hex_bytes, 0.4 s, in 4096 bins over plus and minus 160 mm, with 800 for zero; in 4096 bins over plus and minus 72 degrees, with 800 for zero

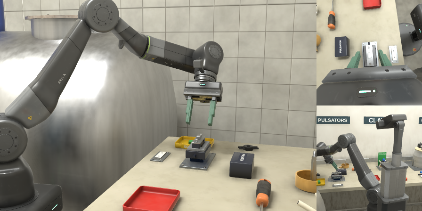R 121 242 1081, -17 83 -53, -95 0 31, 55. Camera 367, 0 18 98, 100 0 0

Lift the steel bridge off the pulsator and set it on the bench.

7357FF9348008047FFB59
